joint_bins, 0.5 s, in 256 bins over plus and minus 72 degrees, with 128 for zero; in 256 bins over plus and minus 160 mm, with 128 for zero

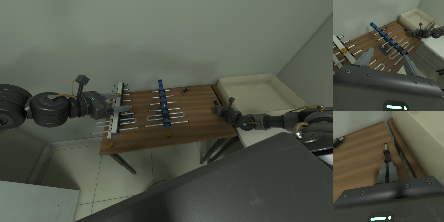R joints 20 70 -72 97 24 -39 -94, 502 -566 18, 78 -29 -56, -35 -94 0, 6. L joints 69 38 -60 130 -56 -21 -79, 489 36 320, 36 -77 -53, -90 -43 0, 80. Torso joints 795. Base. Head -21 53. Camera 120 -26 683, 57 -21 -80, -35 -94 0

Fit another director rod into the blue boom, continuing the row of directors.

130 133 129 134 124 131 127 1 128 128 128 128 128 128 128 186 128 128 128 128 128 128
